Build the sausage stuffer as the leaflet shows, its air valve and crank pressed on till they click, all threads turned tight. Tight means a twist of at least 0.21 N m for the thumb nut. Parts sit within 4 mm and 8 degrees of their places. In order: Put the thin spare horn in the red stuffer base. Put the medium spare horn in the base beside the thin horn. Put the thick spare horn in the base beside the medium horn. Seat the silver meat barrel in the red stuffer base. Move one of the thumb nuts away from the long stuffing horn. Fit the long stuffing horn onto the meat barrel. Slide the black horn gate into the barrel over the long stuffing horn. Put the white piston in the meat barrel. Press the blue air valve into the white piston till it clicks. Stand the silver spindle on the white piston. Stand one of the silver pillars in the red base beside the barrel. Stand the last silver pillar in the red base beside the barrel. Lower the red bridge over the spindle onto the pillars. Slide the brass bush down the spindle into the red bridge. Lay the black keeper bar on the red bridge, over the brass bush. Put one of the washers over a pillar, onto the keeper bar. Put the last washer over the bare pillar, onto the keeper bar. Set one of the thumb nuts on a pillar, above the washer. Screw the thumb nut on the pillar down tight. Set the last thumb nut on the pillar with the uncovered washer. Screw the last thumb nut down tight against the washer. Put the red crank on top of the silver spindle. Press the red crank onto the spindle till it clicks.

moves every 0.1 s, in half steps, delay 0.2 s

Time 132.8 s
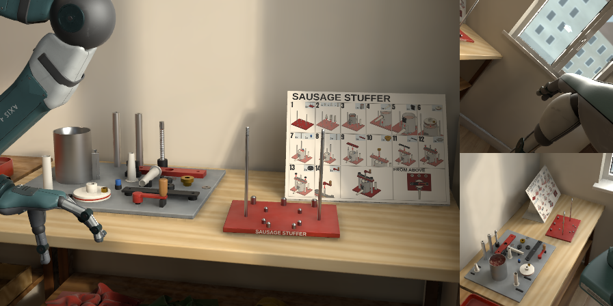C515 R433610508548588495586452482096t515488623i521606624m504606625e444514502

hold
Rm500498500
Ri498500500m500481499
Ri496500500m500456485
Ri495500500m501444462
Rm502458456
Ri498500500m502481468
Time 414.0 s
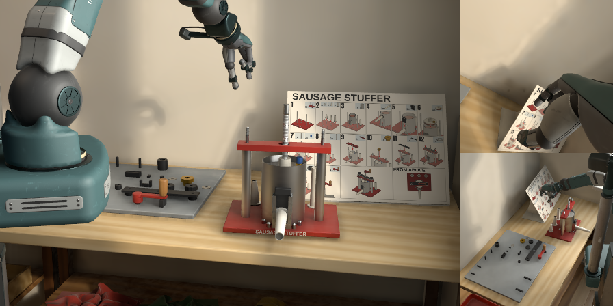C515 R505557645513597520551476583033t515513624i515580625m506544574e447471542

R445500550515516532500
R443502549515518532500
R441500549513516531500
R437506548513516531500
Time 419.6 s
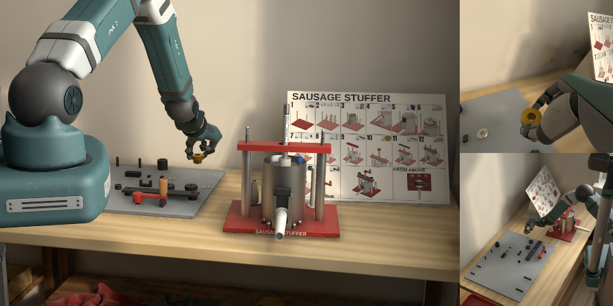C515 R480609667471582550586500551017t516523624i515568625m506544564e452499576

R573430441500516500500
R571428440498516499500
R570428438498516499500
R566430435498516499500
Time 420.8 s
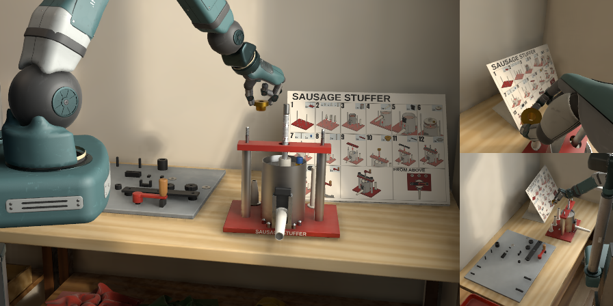C515 R520566628489582556598500519017t516523624i515568625m506545563e452471539

R546438420500518500500
R543456423498516499500
R529496446498510499500
R515530473
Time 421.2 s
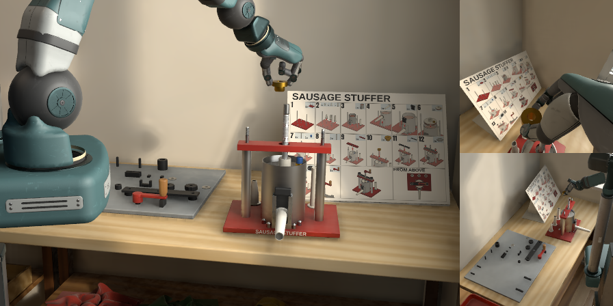C515 R529552612496582558600500507017t516524624i515568625m506545563e447466528

R506534494500502500500
hold
hold
hold
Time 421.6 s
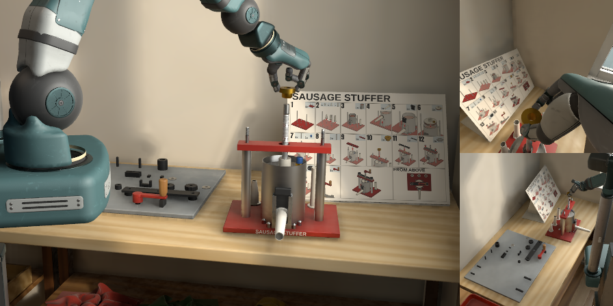C515 R532556608498582557600500504017t516524624i515568625m506545563e447466527

hold
hold
R500512500496498499500
R500522500494496498500
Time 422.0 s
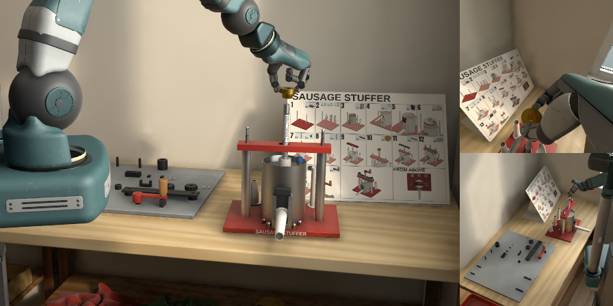C515 R532556607498582557600500503017t516524624i515568625m506545563e447466527

R500526500
R500522500
hold
hold
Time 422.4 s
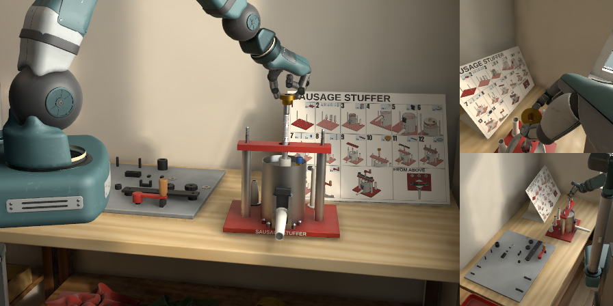C515 R532560607497583555600499506017t516524624i515568625m506545563e449467528

R500500500
hold
R500502500
R500516500
R498534499500500500500
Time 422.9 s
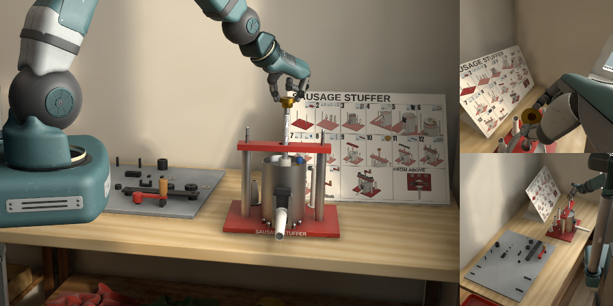C515 R532561607497583555600499505017t516524624i515568625m506545563e450467529

R497546501
R497548501
R498552499
R498552499
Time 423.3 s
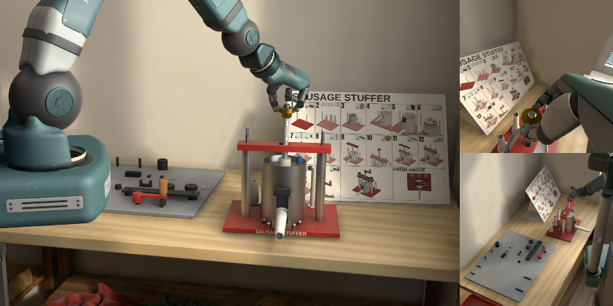C515 R532567607497583555600499506017t516524624i515568625m506545563e452469531

R498550499
R498544499
R500526500
R500510500
